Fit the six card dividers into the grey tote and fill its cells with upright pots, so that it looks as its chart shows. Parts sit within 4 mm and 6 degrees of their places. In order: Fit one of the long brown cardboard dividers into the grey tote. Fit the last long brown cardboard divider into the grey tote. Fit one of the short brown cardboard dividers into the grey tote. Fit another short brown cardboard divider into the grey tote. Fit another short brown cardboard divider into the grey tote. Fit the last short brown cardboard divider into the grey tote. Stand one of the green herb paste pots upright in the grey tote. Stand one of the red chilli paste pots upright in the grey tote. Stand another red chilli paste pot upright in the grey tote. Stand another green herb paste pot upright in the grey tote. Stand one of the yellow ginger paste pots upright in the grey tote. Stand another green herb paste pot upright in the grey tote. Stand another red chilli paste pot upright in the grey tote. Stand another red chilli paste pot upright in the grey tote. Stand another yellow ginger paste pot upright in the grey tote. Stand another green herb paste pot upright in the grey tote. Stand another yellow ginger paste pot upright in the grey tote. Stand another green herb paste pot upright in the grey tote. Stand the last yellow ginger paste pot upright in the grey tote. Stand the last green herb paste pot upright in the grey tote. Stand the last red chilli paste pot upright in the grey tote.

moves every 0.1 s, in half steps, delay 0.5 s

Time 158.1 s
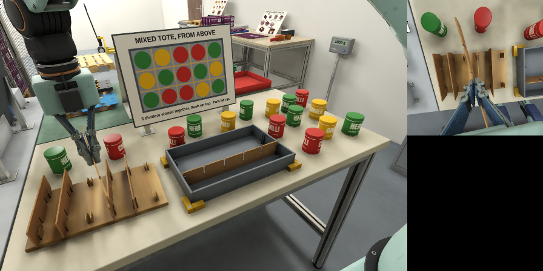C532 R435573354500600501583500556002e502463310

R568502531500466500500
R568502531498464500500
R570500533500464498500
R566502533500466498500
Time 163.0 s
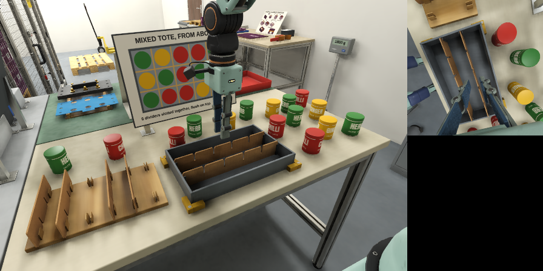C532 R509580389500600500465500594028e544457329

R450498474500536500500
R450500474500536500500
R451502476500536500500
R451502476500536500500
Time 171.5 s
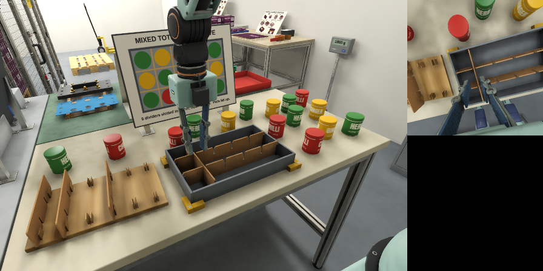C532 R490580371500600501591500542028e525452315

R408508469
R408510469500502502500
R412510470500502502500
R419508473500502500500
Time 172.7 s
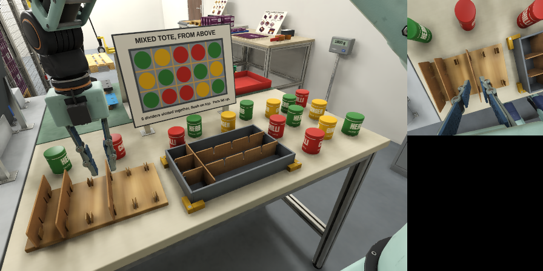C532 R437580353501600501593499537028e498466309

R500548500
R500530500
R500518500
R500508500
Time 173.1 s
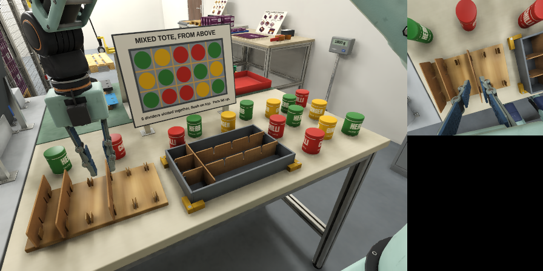C532 R437582354500600501593500537028e498466310

hold
R500500500
R500500500500500500472
hold
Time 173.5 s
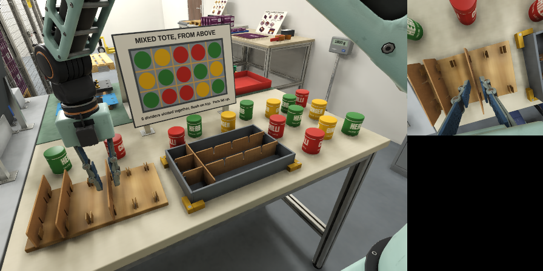C532 R437593354500600500593500537028e495471312

hold
hold
hold
hold
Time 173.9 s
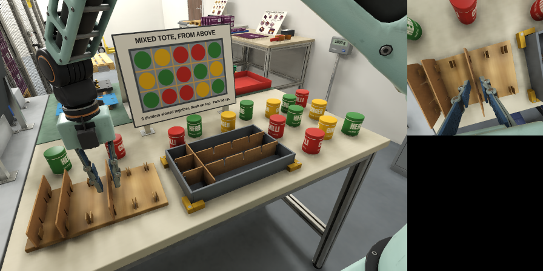C532 R437594354500600500593500537028e495471312

R500490500
R500470500
R500442500
R500414500
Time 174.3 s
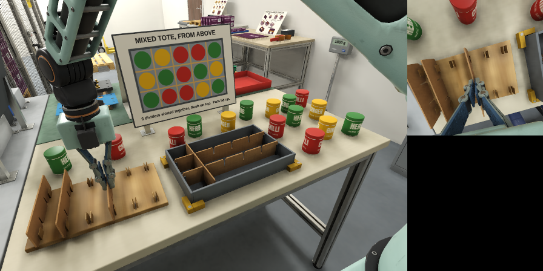C532 R437594354500600500593500537002e495471312

R519414505500500500500
R552434516
R580462529500498500500
R592482535
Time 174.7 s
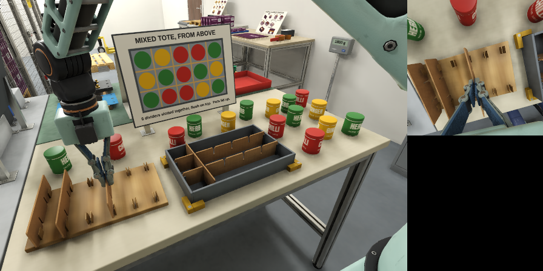C532 R437589354500600501593500537002e496470312

R598494536498498498500
R596498536
R599502536500498498500
R598504536500498500500
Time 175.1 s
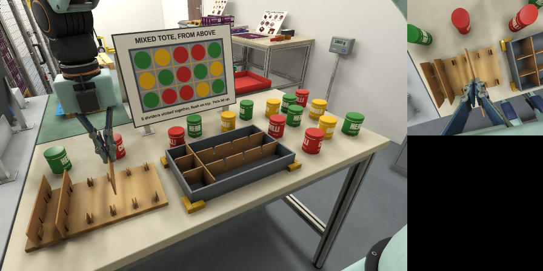C532 R444573356499600501593500537002e504461308

R599504536500496500500
R599506536
R598506536500498498500
R597508538
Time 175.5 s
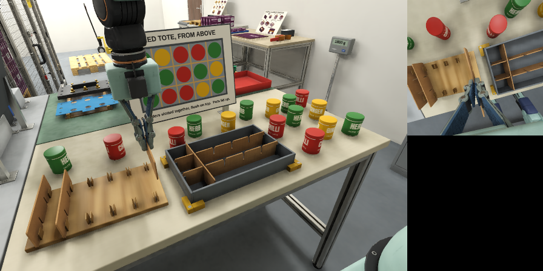C532 R465572364499600500592501538002e515454310

R590508535500498498500
R582508529
R559506522
R527502510
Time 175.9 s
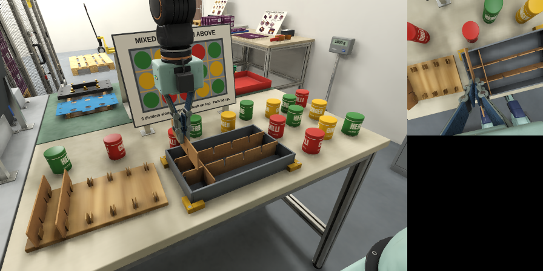C532 R487573371499600501591501540002e525450311

hold
hold
R500500500
R502504502
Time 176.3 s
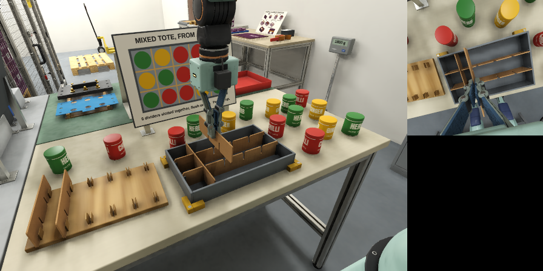C532 R506575378499600501591500541002e532449314

R502522502500498500500
R499540504
R500544502
R500536500
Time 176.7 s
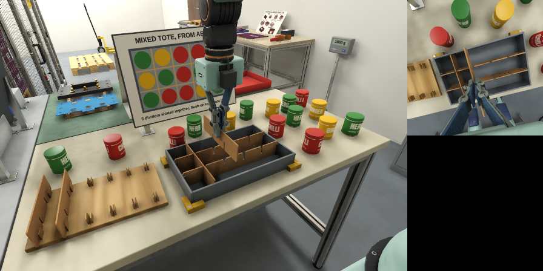C532 R507575379500600501591500541002e533449315

R500532500
R500530500
R500526500
R500522500
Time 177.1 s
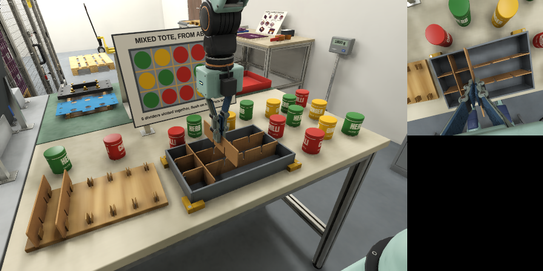C532 R507581379500600500591500542002e532451317

R500520500
R500520500
R500520500
R500518500
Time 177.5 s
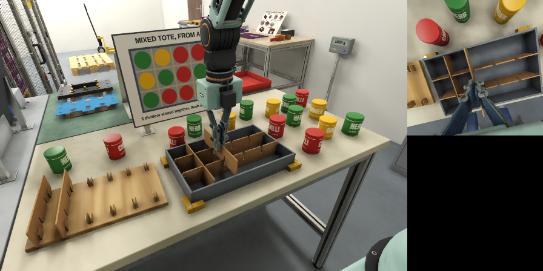C532 R507588379500600501591500542002e531454321

R500516500
R500514500500500500522
R498510502
hold
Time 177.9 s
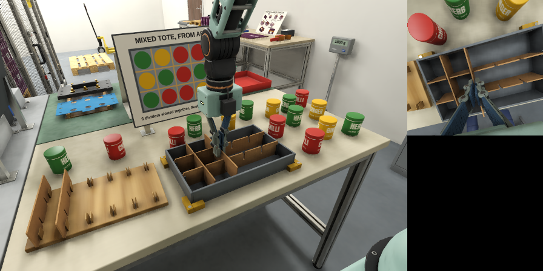C532 R508592379500600501591500542002e530456324

R500500500
hold
hold
hold
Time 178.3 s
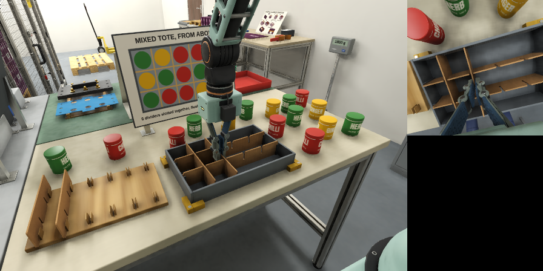C532 R508596379500600501591500542009e529458326

hold
R500478500
R500456500
R500434500
R494428497
R464440486
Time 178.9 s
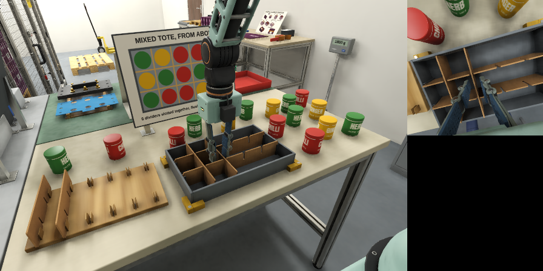C532 R507596379500600501591500542028e529458326

R429458472
R407478463498502500500
R403490462
R403496462
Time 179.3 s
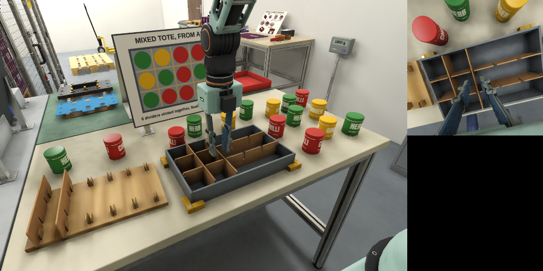C532 R507587379500600501591500542028e531454321

R401498462500502500500
R401502462
R401504462500502500500
R402504464
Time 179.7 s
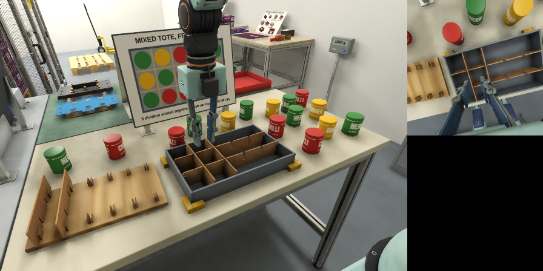C532 R494577374500600501591500542028e528451315

R399504461
R401504462500502502500
R401504462
R401506462500502500500
